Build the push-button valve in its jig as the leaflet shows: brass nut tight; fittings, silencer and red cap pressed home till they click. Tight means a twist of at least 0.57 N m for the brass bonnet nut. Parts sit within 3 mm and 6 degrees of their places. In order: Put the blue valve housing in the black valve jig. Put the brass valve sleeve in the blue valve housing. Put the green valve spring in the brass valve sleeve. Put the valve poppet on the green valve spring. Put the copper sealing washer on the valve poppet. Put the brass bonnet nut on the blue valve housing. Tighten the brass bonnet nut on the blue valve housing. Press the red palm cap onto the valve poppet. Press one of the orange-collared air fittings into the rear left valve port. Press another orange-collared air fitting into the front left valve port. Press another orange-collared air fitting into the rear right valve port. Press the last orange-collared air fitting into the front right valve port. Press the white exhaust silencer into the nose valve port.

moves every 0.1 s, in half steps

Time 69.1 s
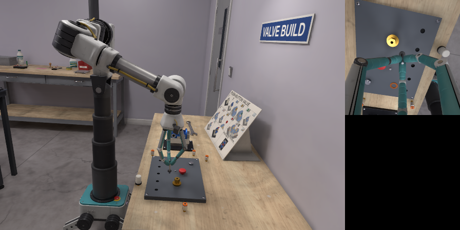C519 R507615452500600504404499527002t500492699i507504699m494503699e423507446

R509480594505400496500
R509480594504400494500e518496501
R508480593504400494500i494495497m506496497
R508480593503402492500
R506482593504402494500
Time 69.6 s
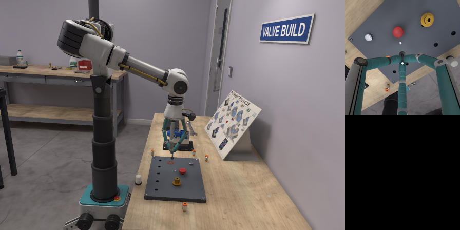C519 R509611470500600507410503457002t500492699i507504699m494503699e427507447

R506482593503402492500
R509480594503402492500
R508480593503402492500
R508482593503402492500
R508482593503402492500e537500510
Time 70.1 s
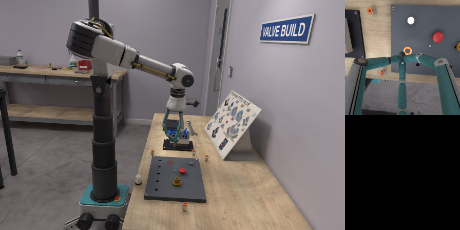C519 R511608489500600509459508409002t500492699i507504699m494503699e434508448

R508480597504402489500e543498514
R508478599504402489500
R509478605504402489500
R509478610504402489500
R510478618503402488500
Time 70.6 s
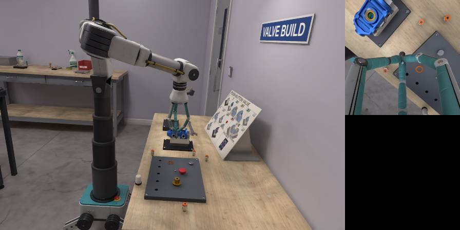C519 R513604510500599511528511405002t500492699i507504699m494503699e444508452

R510478622503402488500
R511480620503406488500e570498535
R509488610503414488500
R507504586502434490500
R504520559502454495500
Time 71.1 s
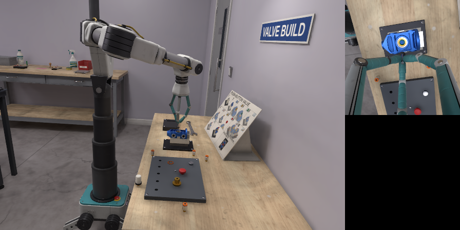C519 R516602533500599514580508440002t500492699i507504699m494503699e458508459

R501520532
R499512513501488497500
hold
hold
hold
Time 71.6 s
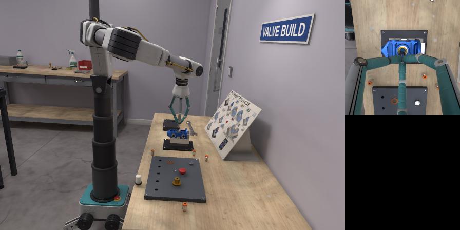C519 R516604536500599514586507450002t500492699i507504699m494503699e461509461

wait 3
R496498502
hold
hold
R499500503
R499502503
R500506504
R498506505
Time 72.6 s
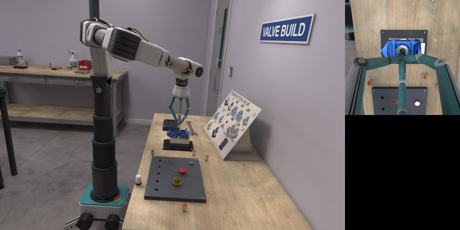C519 R517605537500599514586507450002t500492699i507504699m494503699e461510461

R498508505502500499500
R498508505
R500508504
R499510503
R499512503
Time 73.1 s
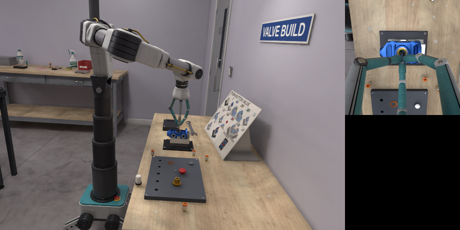C519 R517607537501599515586507450002t500492699i507504699m494503699e461511461

R497512503
R497510503
R497508508
hold
R499502507
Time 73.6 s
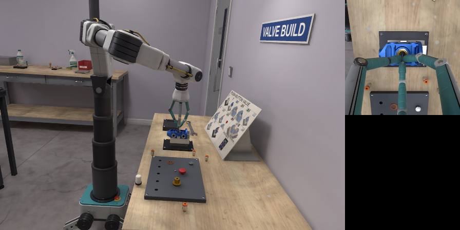C519 R517610538501599515586507450002t500492699i507504699m494503699e462512462

R499502503
R499504503i493496497m505496498
R498504501
hold
hold
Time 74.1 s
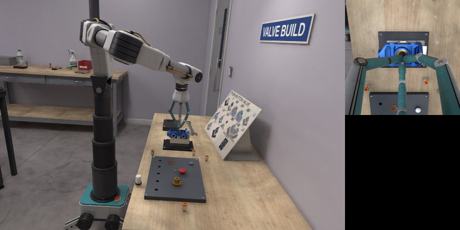C519 R517611538501599515586507450002t500492699i507504699m494503699e462512462

hold
hold
hold
R497498499
hold
R497498497t500504499i495497498m504497498
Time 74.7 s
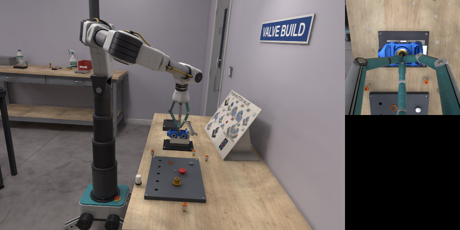C519 R517611537501599515586507450002t500492699i507504699m494503699e462512462

R497498499t500501500i498499500m501499500
Rt500499500i501500500m499500500
Rt500499500i501501500m499501500
Rt500498500i502501500m498501500
Rt500498500i502501500m498501500
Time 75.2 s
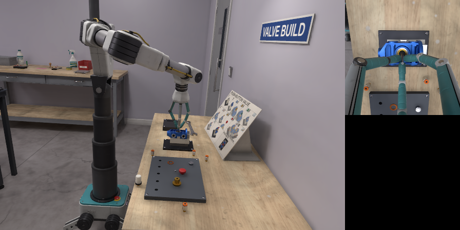C519 R517611537501599515586507450006t500490699i508505699m492504700e462512461

Rt500496500i503502500m496502500
Ri503502500m496503500
hold
hold
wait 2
R499494503
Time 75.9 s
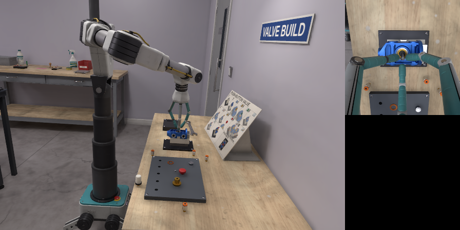C519 R517611537501599515586507450015t500486699i512507699m488507700e462512461

R499482503
R499468503
R496458502
R496456502
R497468503
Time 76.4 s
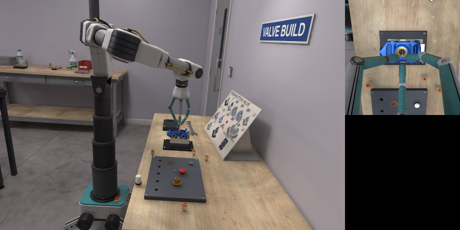C519 R517605537501599515586507450015t500486699i512507699m488507700e461510461

R497482503501500502500
hold
hold
hold
Rt500499500i501500500m499501500
Rt500487503i511506503m490506503
